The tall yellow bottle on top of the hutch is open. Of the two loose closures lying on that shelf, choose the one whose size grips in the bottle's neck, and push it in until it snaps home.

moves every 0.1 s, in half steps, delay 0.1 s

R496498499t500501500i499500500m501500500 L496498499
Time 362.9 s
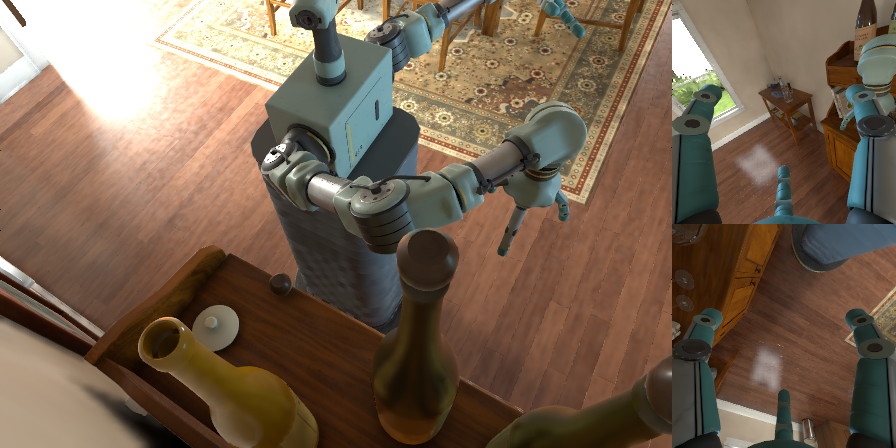C558 R565700373500600500552500585142t500418647i571541647m429541647e500650346 L592635442550510414416479449142t500582647i571459647m429459647e587674539

R498490509506498499500t500509500i492496500m508496500
R501480524516492499500t500512500i490494500m510494500
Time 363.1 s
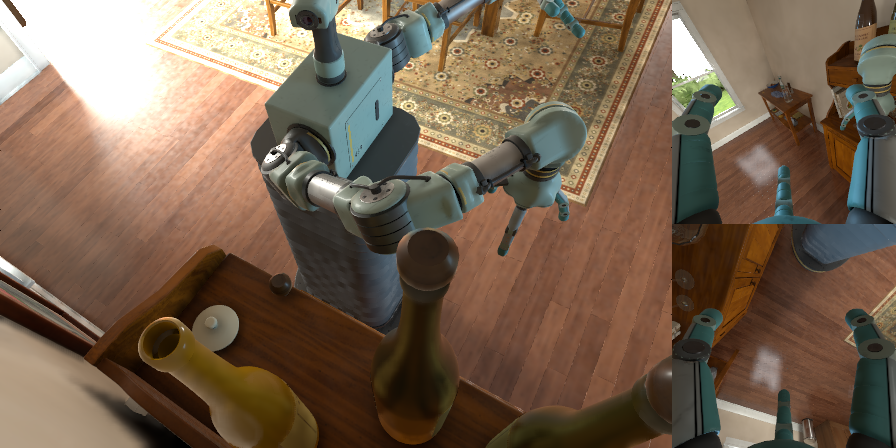C558 R565699373500600501552499585142t500421647i568540647m432540647e500650346 L592635442550510414416479449142t500582647i571459647m429459647e587674539

R503464544530484498500t500511500i491494500m509494500
R502452563543478500500t500508499i491495499m509495499
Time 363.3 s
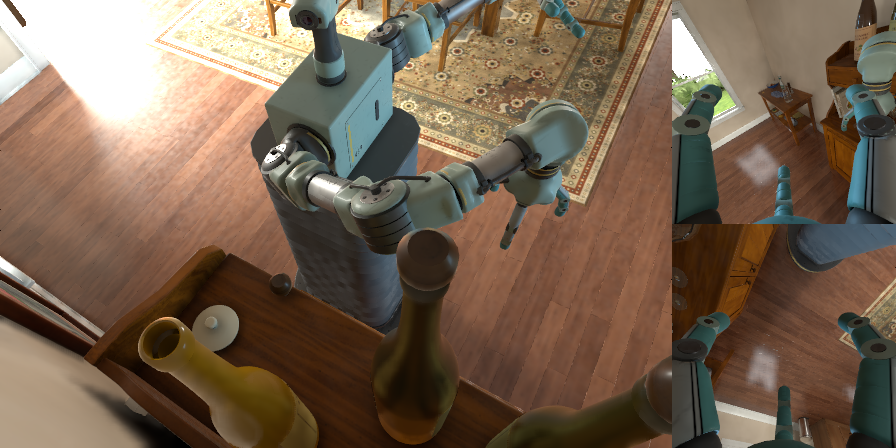C558 R565698375500600505550495586128t500428647i562536647m438536647e500650346 L592635442550510414416479449142t500582647i571459647m429459647e587674539

R497442574555472499500t500506500i491495500m509495500
R489436580563466500500t500505500i491495500m509495500
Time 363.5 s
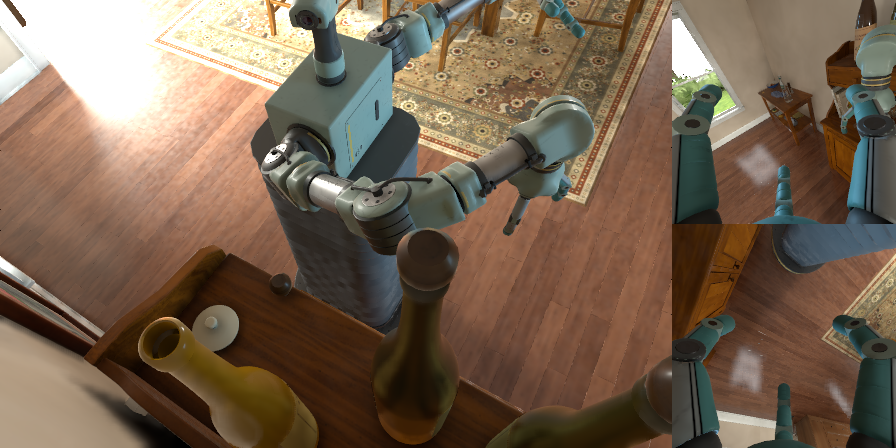C558 R566694382500598519544484588117t500433647i557533647m443533647e501651346 L592635442550510414416479449142t500582647i571459647m429459647e587674539

R480434575567460501500t500506500i490494500m510494500
R471436569567456501500t500507500i490494500m510494500 L496496499
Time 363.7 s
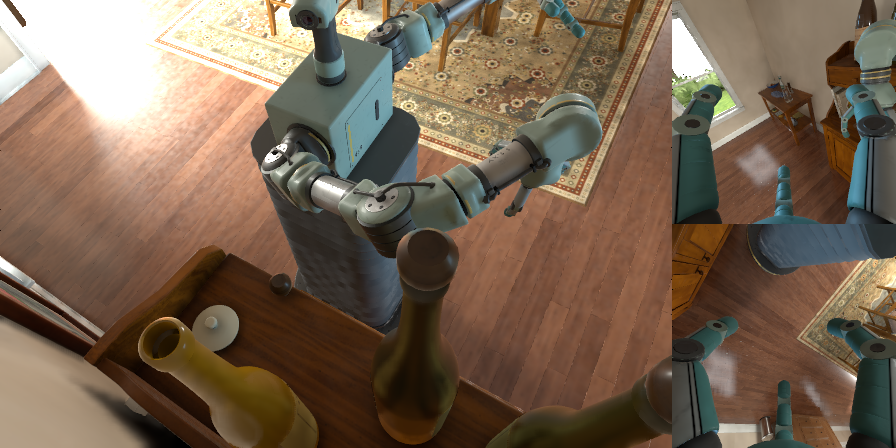C558 R565687391495591541532462587104t500437647i551529647m449529647e503654346 L592635442550510414416479449142t500582647i571459647m429459647e587674539

R463442558567452499500t500508500i490494500m510494500
R457446551565452499500t500508500i490494500m510494500
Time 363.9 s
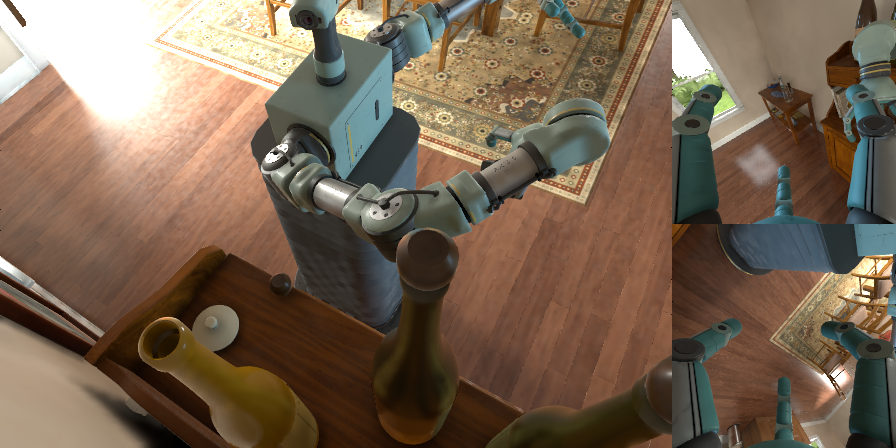C558 R562681397488581557520445581091t500442647i544526647m456526647e505658345 L592635442550510414416479449142t500582647i571459647m429459647e587674539

R451452542565450497500t500508500i490494500m510494500
R448456535562448494500t500508500i491495500m509495500
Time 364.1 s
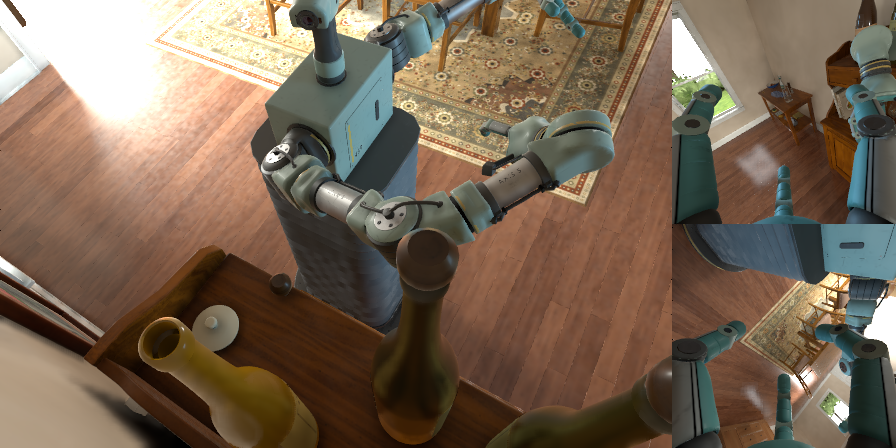C558 R558677401479569569508430571079t500447647i539522647m461522647e506662344 L592635442550510414416479449142t500582647i571459647m429459647e587674539

R444460528561446490500t500508500i496497500m505497500
R441462522560446486500t500511500i497498500m504498500
